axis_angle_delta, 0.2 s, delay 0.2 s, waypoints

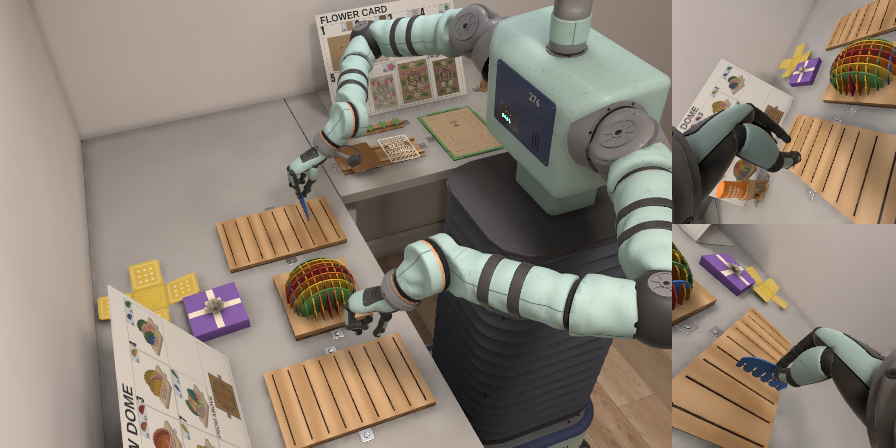R 459 -242 99, 10 -1 -99, 99 -12 10, 0, tips 12 35 105, 14 45 106, 6 37 55. L 486 226 170, 0 0 -100, -88 48 0, 8, tips 13 -24 104, 13 -53 105, 5 -37 63. Base. Camera 721 826 972, -23 -71 -66, -94 33 -4

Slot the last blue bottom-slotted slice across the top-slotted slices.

right position: 0.9 5.4 5.8; rotation: 0.01 0.02 1.00 16.5; gripper: 0.0; thumb: 0.0 0.8 -0.2; index: 0.1 -0.8 -0.3; middle: 0.0 0.0 0.0
left position: -0.1 0.0 0.0; rotation: -0.22 0.68 0.70 0.3; gripper: 0.7; thumb: 0.0 0.0 0.0; index: 0.0 0.0 0.0; middle: 0.0 0.0 -0.1
